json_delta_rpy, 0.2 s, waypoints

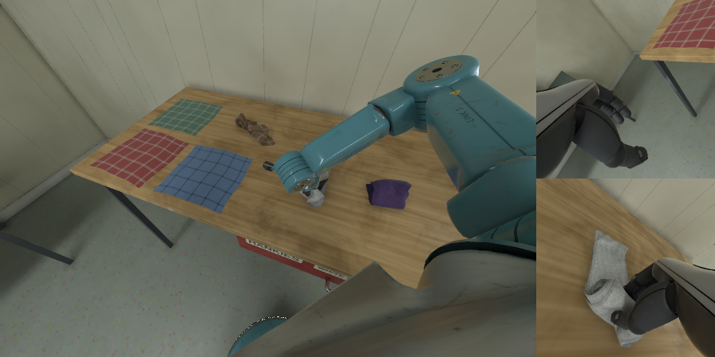R 406 -320 827, 2 -7 -100, 22 -97 7, 13, tips 15 35 124, 21 62 125, 4 64 125. L 515 380 952, 0 0 -100, -95 -30 1, 50, tips 15 -14 124, 21 -79 125, 4 -79 125. Base. Head -28 50. Camera 154 -36 1312, 57 -30 -77, -47 -88 0

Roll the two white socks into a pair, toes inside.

{"right": {"position": {"x": 0.1, "y": -0.4, "z": 3.0}, "rotation": {"roll": 3.4, "pitch": 1.0, "yaw": 1.0}, "grip": 0.00, "thumb": {"thumb_x": 0.0, "thumb_y": 3.0, "thumb_z": -1.0}, "index": {"index_x": 0.0, "index_y": -2.0, "index_z": -1.0}, "middle": {"middle_x": 0.1, "middle_y": -1.4, "middle_z": -0.5}}, "left": {"position": {"x": -0.1, "y": -0.3, "z": 0.0}, "thumb": {"thumb_x": 0.1, "thumb_y": 0.3, "thumb_z": 0.0}, "index": {"index_x": -0.1, "index_y": 0.2, "index_z": 0.0}, "middle": {"middle_x": 0.1, "middle_y": 0.5, "middle_z": 0.0}}, "base": {"forward": -0.1, "left": -0.1, "turn_left": 0.0}, "head": {"pan": -0.1, "tilt": 0.0}}
